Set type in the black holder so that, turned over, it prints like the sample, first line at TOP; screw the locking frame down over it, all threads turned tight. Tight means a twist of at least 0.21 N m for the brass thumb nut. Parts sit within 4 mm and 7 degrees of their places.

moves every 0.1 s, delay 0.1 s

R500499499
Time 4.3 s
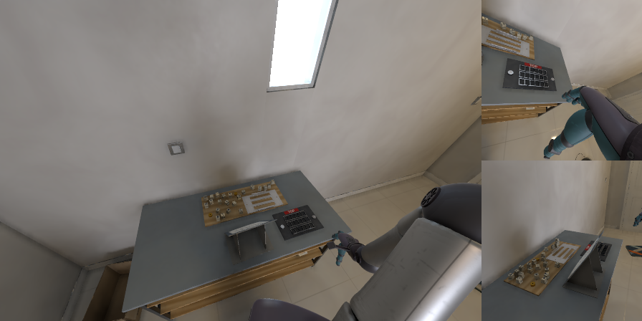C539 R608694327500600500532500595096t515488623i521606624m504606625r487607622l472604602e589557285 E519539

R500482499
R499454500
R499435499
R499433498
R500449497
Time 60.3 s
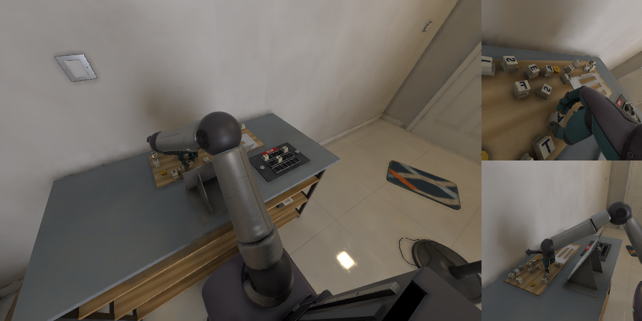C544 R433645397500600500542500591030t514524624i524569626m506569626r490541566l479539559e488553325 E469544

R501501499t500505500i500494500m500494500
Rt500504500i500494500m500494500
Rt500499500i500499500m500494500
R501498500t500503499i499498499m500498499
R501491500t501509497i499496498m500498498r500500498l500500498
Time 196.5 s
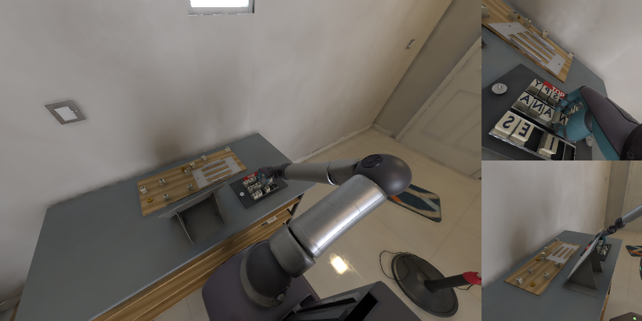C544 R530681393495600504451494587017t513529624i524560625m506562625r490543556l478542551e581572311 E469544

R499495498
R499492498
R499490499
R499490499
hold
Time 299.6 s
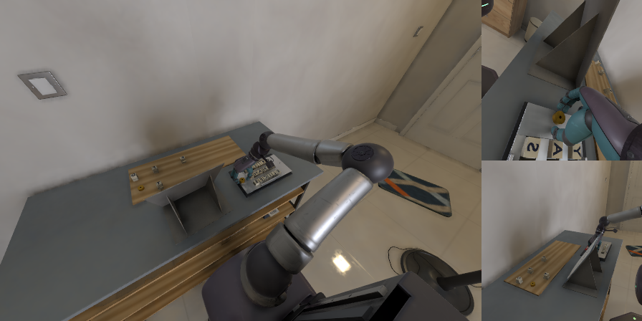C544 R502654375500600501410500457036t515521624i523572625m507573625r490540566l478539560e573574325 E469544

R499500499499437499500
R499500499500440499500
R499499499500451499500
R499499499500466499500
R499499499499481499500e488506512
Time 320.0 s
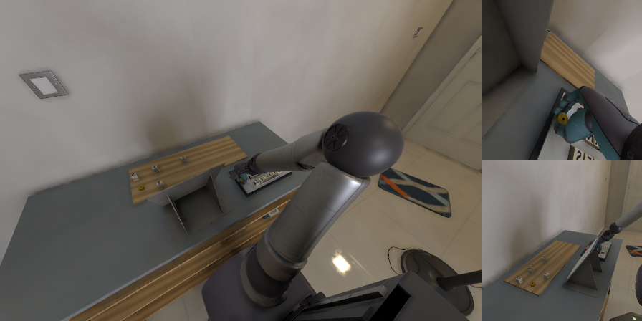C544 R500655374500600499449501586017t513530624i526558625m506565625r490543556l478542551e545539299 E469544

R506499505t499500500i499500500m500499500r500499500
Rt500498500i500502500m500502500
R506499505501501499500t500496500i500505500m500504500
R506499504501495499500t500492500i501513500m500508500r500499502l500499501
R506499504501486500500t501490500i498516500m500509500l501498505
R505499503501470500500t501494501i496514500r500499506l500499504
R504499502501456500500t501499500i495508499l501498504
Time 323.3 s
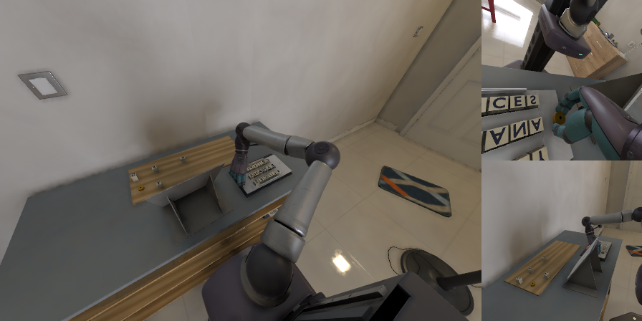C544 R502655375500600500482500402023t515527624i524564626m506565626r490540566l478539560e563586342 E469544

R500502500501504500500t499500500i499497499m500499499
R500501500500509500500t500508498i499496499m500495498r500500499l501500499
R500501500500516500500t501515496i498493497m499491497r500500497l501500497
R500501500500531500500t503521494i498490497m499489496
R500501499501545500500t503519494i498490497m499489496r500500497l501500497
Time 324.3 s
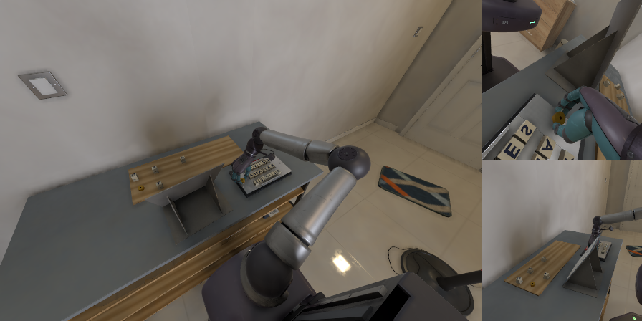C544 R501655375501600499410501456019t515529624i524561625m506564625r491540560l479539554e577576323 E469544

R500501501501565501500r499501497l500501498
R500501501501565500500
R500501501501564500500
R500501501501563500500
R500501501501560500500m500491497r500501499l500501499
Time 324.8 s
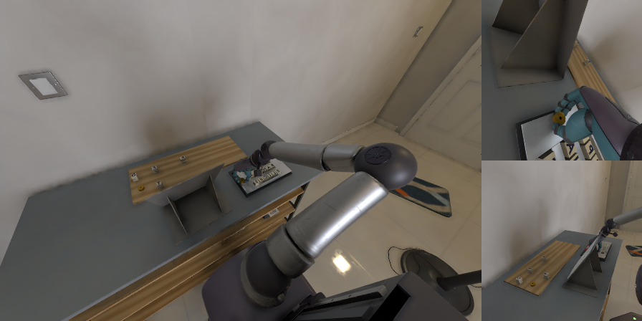C544 R501655375501600499411501545019t514528624i525562625m506563625r490541557l479540552e567553305 E469544

R501501502501549500500
R503501503502536500500
R504500504502521500500t507519494r500502499l500501500
hold
R506500505501505500500t509519495i496494498
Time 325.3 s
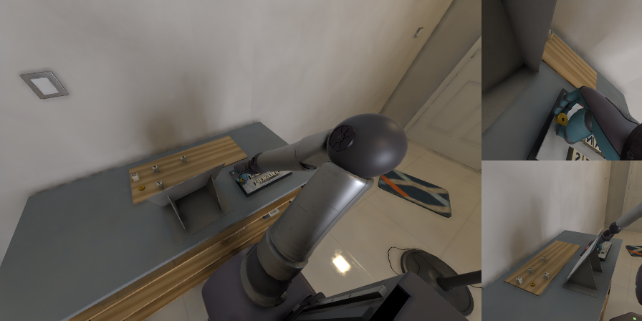C544 R500655374500600499447500585017t511530623i526558625m506565625r490543556l478541551e546539300 E469544

hold
Rt501518494i498493497
Rt497517495i498491497
R503501502t498509498i499495499m500496499
R505500503t499500500i500499500m501500500
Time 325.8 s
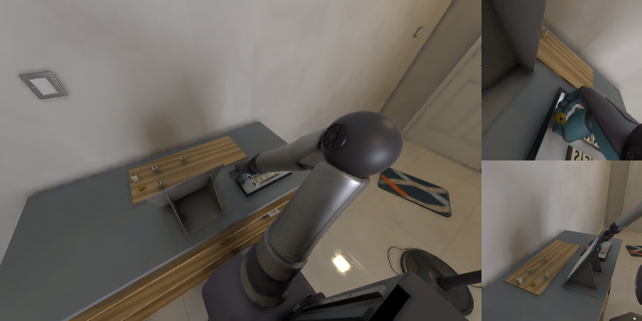C544 R501655375500600500450500586016t521530624i524560625m506563625r490543556l478542551e545539299 E469544

R505500504t500498500i500502500m500502500
R505499503t499496500i500504500m500505500
R503499501500496500500t496492500i500511500m500509500r500499502l500499501
R502499500500490500500t493492500i500512500r500496504l501497503
R501500499499477500500t493493500i499509500r500499505l500499504
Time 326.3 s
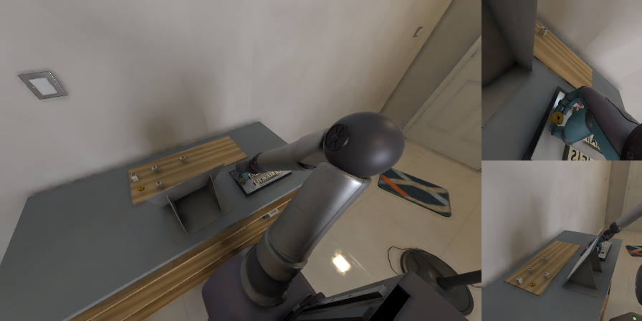C544 R502655376500600500447500585034t519521624i524570626m506571625r490542558l478540552e547540299 E469544

R501500499500462500500t496499500i499502500r500499503l500499503
R501499500500449500500t499502500r500501505l500501504
R502499500500441501500l501499504
R502499500500437501500l501499504
R502500500500435501500r500500502
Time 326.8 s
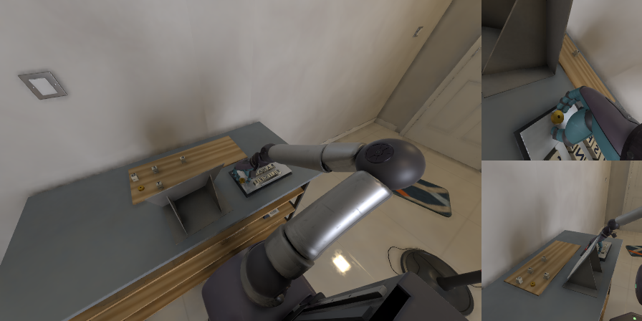C544 R502655376500600500405500531037t515521624i523572626m506572625r490541564l479539558e575562308 E469544

R501500500500435500500
R500500500500435500500r500499501
R499500500500435500500r500499501
R499500499499435500500
R499500499499436499500
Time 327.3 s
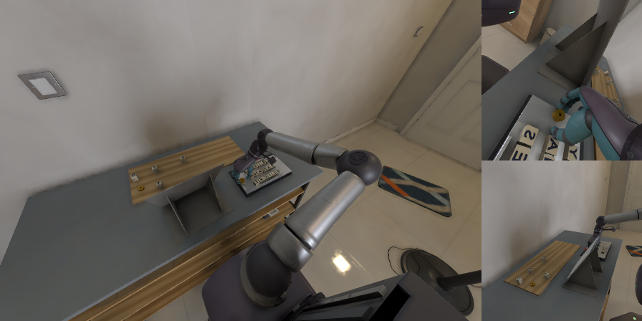C544 R502655376499600501419500441036t515521624i523573626m506572625r490540566l479539559e576582328 E469544

R499500499499437499500
R499499500499445499500
R499499500499458499500
R499499499500474499500
R499499499500487499500t499500500
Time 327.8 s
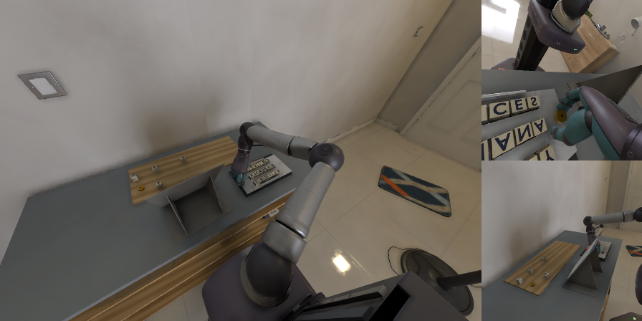C544 R503655376499600500478500402036t515521624i523572626m506573625r490540566l479539559e564587341 E469544

hold
hold
hold
R498500497t500505500i500495500
R497501495
R497501495t500505500i500494500
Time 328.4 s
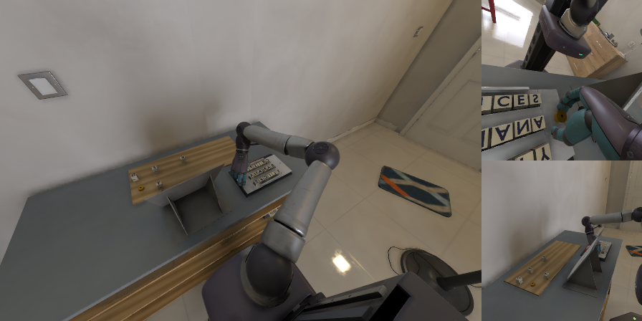C544 R502655376500600500483500402033t515523624i523570626m506572625r490540566l479539559e563586342 E469544

R498501496t500505500i500494500
R499502498500501500500t500505500i500494500
R500502498500502500500t500505500i500499500
R500502499500503500500t500506500e503505500
R500502499500504500500t500505499i500496499m500498500
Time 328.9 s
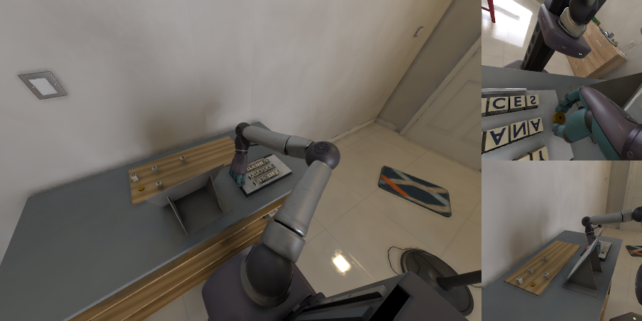C544 R502655375500600500481500402027t515527625i524565626m506572625r490540566l479539559e563586342 E469544

R500502499500508500500t501512497i499491498m500494499r500500498l500501498
R500502498500516501500t502518493i498487496m500491497r500500497l501500497
R500502498500531501500t503520493m500492497l501500497
R499501498500545501500t504520493i498486496m500494498r500500497l501501497
R499501499500556500500i498488497r500500497l500500498
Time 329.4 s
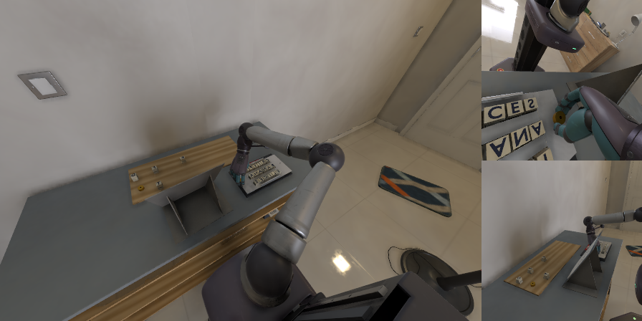C544 R502655375500600500459500409020t512530624i524563625m506566623r490540563l479539557e568585337 E469544

R499501499500562500500t506520494l500500498e532482457
R499501499500564501500r500500497l500500498
R499501500501565501500
R499501500501565501500t507521494r500501497l500501498
R499501500501565500500
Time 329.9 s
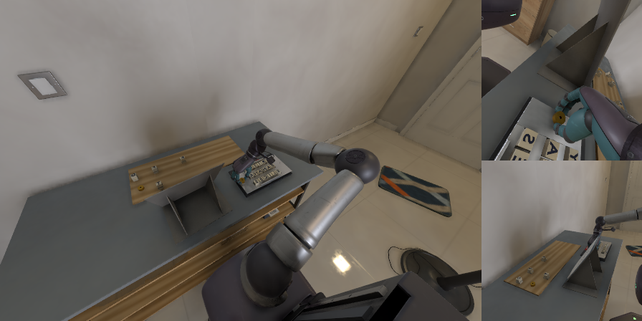C544 R501655375501600500404501473019t513530624i525563626m506565624r490540559l479540553e578574318 E469544

R499501500501565501500i497487496m499497499l500501498
R499501500501564501500r499501498
R498501500501563501500
R499502501501560500500
R500501503501549500500t508521493r500502499l500501500
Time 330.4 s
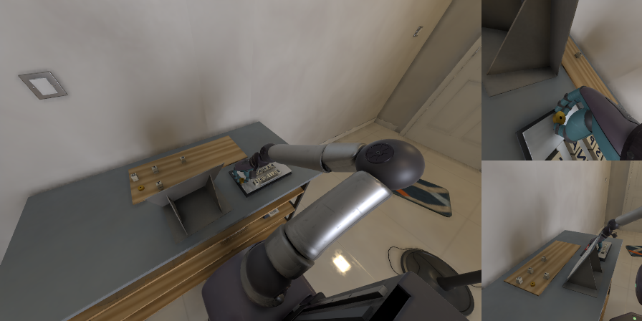C544 R501655374501600499420501559019t512529624i526562626m505565624r490541556l478541551e561548302 E469544

R502501504502536500500
R503501505502521500500t512521493m501494498
Rt506518494i496490496m501491497
R505500506t500517494i497491497m501492498
hold
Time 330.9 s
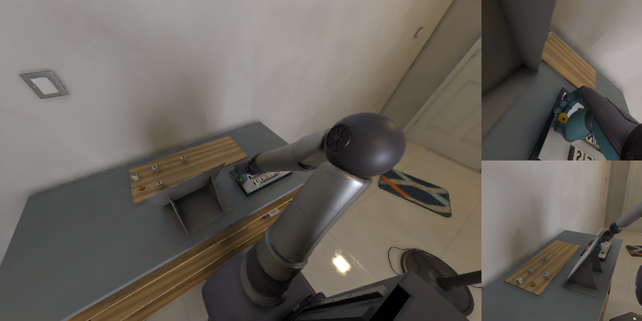C544 R500655374500600499448501586009t521538622i525557625m506566624r490543556l478542551e545539300 E469544

Rt495512496
hold
Rt498506498i498497499m500497499
R507499505t500500499i500500499m500499500
R507498506t500498500i500502500m500502500
Rt499496500i500504500m500504500
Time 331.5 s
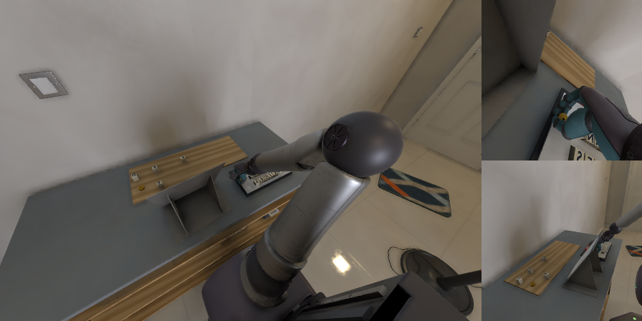C544 R500655374500600499449501586009t523538622i526557624m506567624r490543556l478542551e545539299 E469544

R506498505501498500500t496489501i500514500m500509500r500499502l500499501
R506498504501492500500t493484502i498517500m500511501r500496503l500500503
R505498504501479500500t491483502i497516500m500506501r500499505l500499504
R505499503501463500500t494489501i496511500m500498501r500499503l501497504
R502499500500449500500t498497501i498501501r500501505l501498505
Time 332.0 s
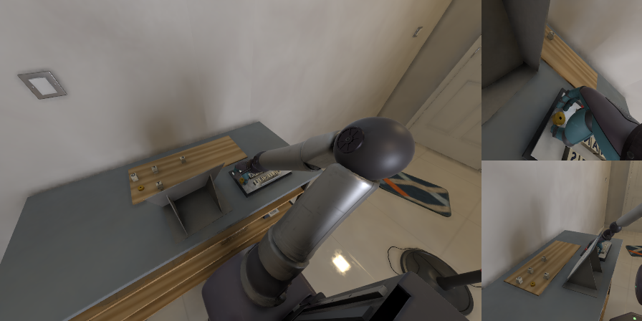C544 R501655375500600499432501573042t515519624i524577625m506576625r490541560l478540555e557545301 E469544

R502499500500441501500t500502500i499496500r500499505
R502499500500437501500t501509499i500497500
R501499501500436501500t501516497i500495499m500496499r500500499l500500499
R501499500500435500500t500499500i500498500m500499500r500500501l500500501
R500500500500435500500
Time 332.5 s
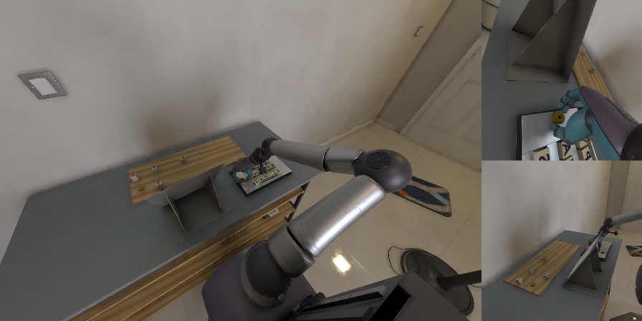C544 R501655375500600500400500493028t516528623i523572625m506570625r490540564l478539558e579573315 E469544

R499500500500435500500t499491502i500500501m500502501
R499500500499435500500t500497501r500500501
R499500500499436500500
R499500499499437499500
R499499499500446499500
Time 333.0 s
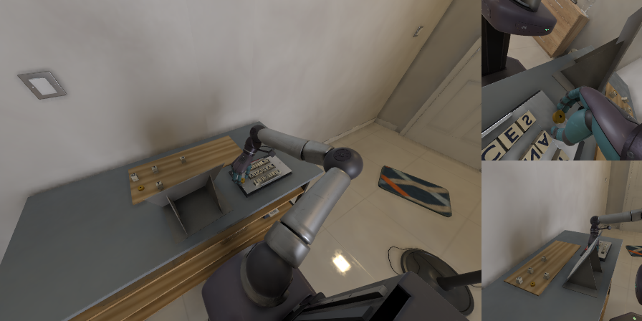C544 R502655375499600500446500416036t516521625i523572626m506572625r490540566l478539559e571586336 E469544

R498499499500459499500
R499499499500474499500t499500499e483506516
R499500499
hold
hold
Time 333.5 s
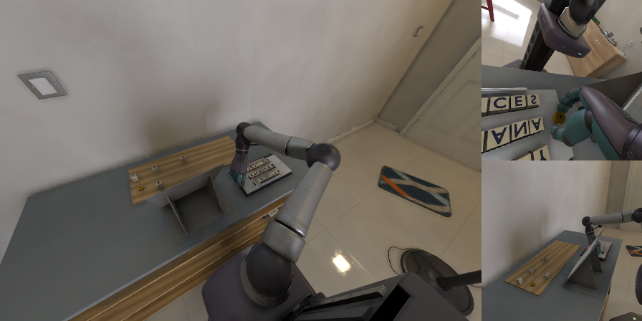C544 R502655375500600500482500402036t515521624i523572626m506572625r490540566l478539559e564588342 E469544

hold
R500500498500500500500t500504501i500495500m500495500
hold
R500501498i500494500m500495500
Rt500506500i500494500m500494500
Ri500494500m500495500
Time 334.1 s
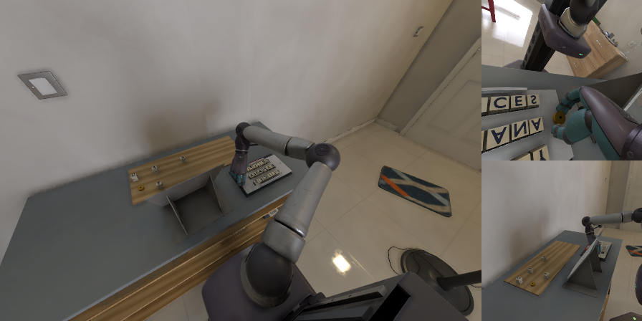C544 R502655375500600500482500402028t515524625i524566626m506567626r490540566l478539559e564588342 E469544

R500502498500502500500t500507500i500494500m500499500
Rt500507499i500500499
R500502499500504500500t500504499i500497499m500497499
R500502499499509500500t501512497i499493498m500492498r500500498l501500499
R500502499499516500500t502518494i498488497m500489496r500500497l501500497
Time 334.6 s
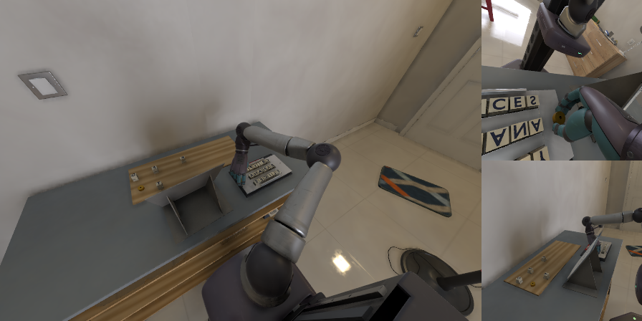C544 R502655375500600500480500402022t515528625i524564626m506566626r490540566l478539559e565588342 E469544

R500502499500531500500t503521493i498488496m500488495
R499502499500545500500m499488495r500500497l501500497
R499501499500556500500r500500497l501500498e533488464
R499501500500562500500l501500498
R499501500500564501500r500500497l500500498
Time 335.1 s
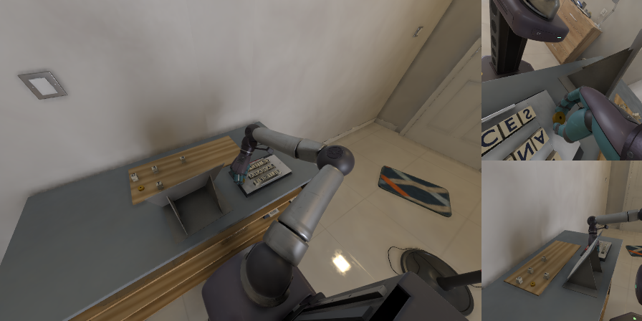C544 R501655375501600500432500426019t514529624i524561625m506564625r490540561l479539555e574584331 E469544

R499501500500565501500
R499501500501565501500t504521493r500501497l500500498
R499501501501565500500
R500501501501565500500
R500501501500565501500i498490497m500490496r499501499l500501499
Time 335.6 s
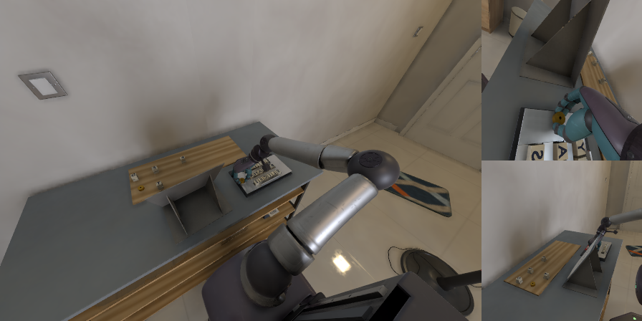C544 R501655375501600500400501510019t515529624i524561625m506563625r491541558l479539553e577566311 E469544

R500501501501564501500
R500502501501560501500
R501501501501548500500r500501499l500501499
R501501501501535500500
R501501501501520500500
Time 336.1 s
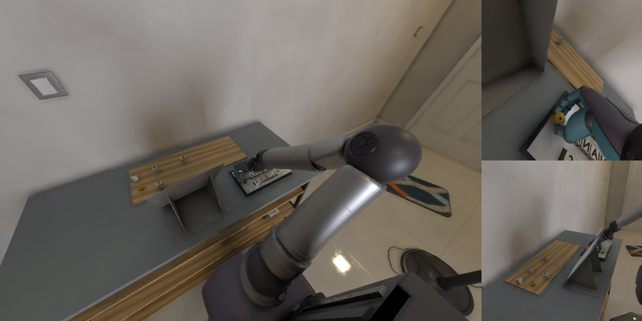C544 R501655375500600499439501580019t514528624i524560625m507563625r490542557l478541551e550542300 E469544

hold
hold
hold
hold
Rt503511497i499496498m500495498
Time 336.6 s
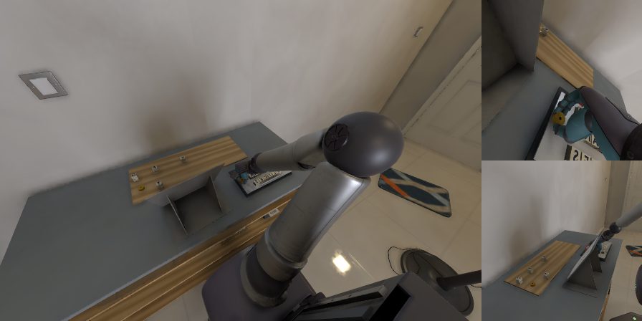C544 R501655375500600499449501586020t513527624i524561625m507563625r490542556l478541551e545539299 E469544

R502500501t500499500i500499500m500499500
Rt500498500i500502500m500502500
R502499500t500496500i500504500m500504500
R501499499500494500500t500493500i500511500m500509500r500499502l500499501
R501500498500485500500t500493500i500512500r500497503l501497503
R500500498500469500500t501497500i499508500r500499506l501499505
R501499499500455501500t501500500i499502500l500499504
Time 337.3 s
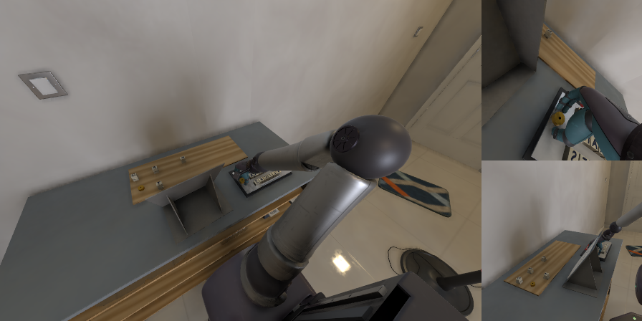C544 R501655375501600499437501578038t514520624i524573625m507572625r490540560l479539554e554543300 E469544

R501499500500444501500t501502500r500499503l500500503
R502499501500438501500i500499500m499501500r500500502
R502499501501436501500r500500502l501500502
R502500500500435501500r500501503
R501500500500435500500r500500502l500500502
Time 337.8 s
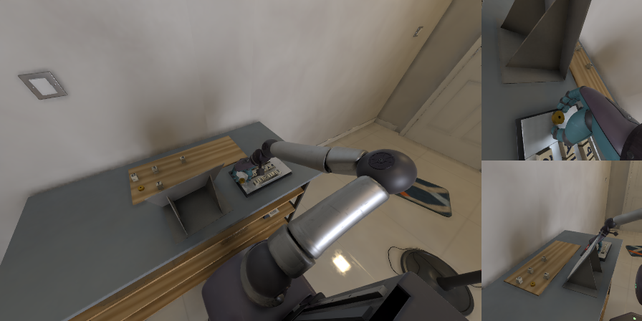C544 R502655375500600500400500503037t515521624i524573625m506573625r490540564l479539558e580572313 E469544

R500500500499435500500m501499500r500500502
R499500500499435500500l500500501
R499500500499435499500
R499500499500436499500
R498499499500440499500e463515541
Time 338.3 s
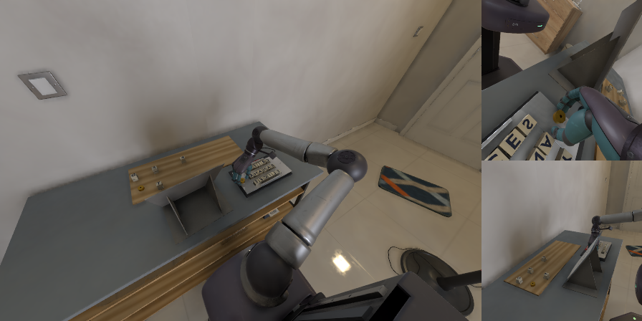C544 R502655375500600501439500421036t515521624i524573625m507572625r490540566l479539559e573586334 E469544

R498499499499452499500
R498499499499466499500
R499499499500481499500
hold
hold
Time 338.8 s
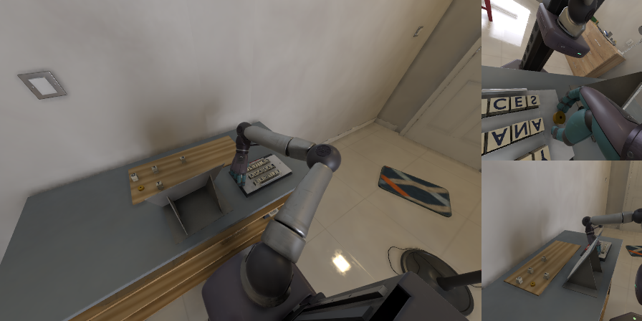C544 R502655375500600500482500402036t515522624i524573625m507572625r490540566l479539559e564589342 E469544

hold
hold
R500500498t500505500i500496500m500495500
R499501498
Rt500505500i500496500m500495500
R499501498t500505500i500496500m500495500
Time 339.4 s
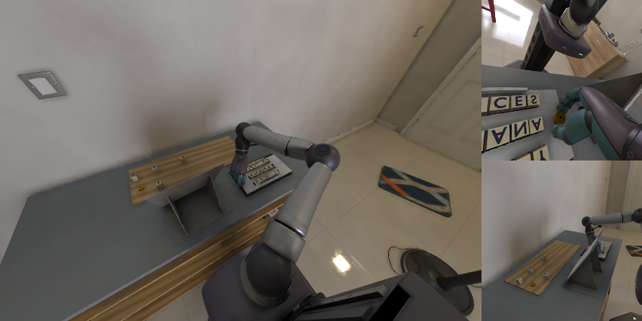C544 R502655375500600500482500402029t515525625i524569625m507568625r490540566l479539559e564589342 E469544

Rt500505500i500496500m500495500
R500502498500502500500t500505500i500496500m499500500
R500502499t500506500i500496500
R500502499499504500500t500506499i500496500
R500502499499509500500t500505499i500499500m500497499
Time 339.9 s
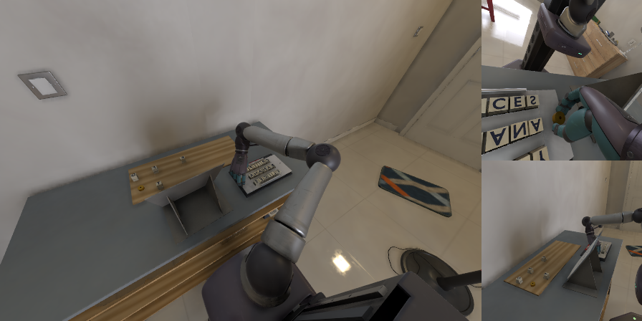C544 R502655375500600501481501402023t515528625i524564626m506567626r490540566l479539559e564588342 E469544

R500502499499516500500t501512496i499495498m500493498r500500498l500501499
R500502498500531501500t502519494i498492497m500490497r500500497l501500497
R499502498500545501500t503521493i498490497m500489496e528494474
R499501498500556501500r500500497l501501497
R499501499500562500500t504520494r500500497l501501497
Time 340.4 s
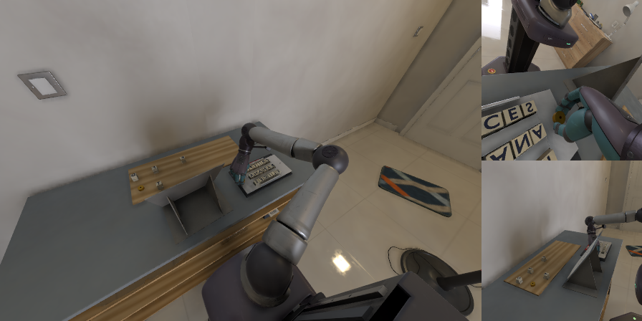C544 R502655375500600500446501416019t514530624i523563625m506565625r490540563l479539557e572586334 E469544

R499501499500564500500e530477452
R499501500500565501500r500500497l500500498
R499501500500565501500
R499501500500565501500r500501497l500500498
R499501500500565501500
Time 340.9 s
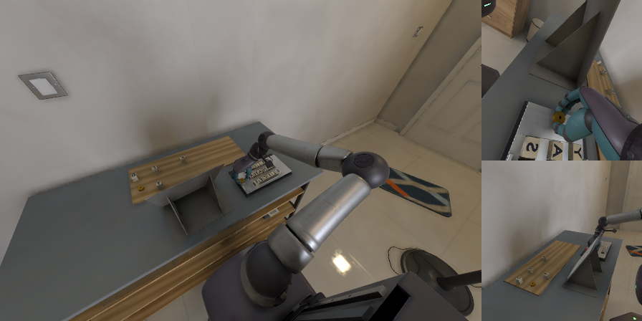C544 R501655375501600500400501491019t515530624i524563625m507565625r490540559l479540553e579572315 E469544

R499501500501565501500
R499502500501563501500m499491497r499501498l500501499
R499502500501560500500
R500502501501548500500
R500501502501535500500t506521493i499493497r500502499l500501499
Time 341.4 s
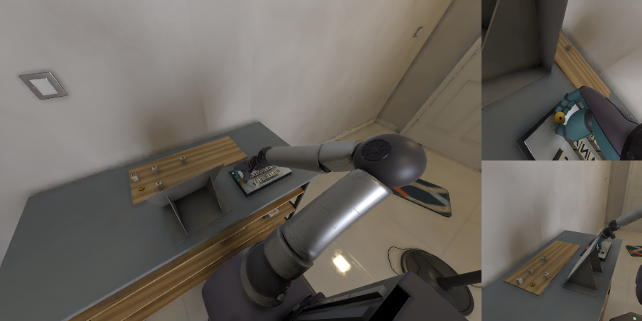C544 R501655375501600499431502572019t512529624i523562625m506565625r490542556l479541552e555544301 E469544

R501501502502520501500
R501501501501510501500t509521493i499494498
R501501501
hold
hold
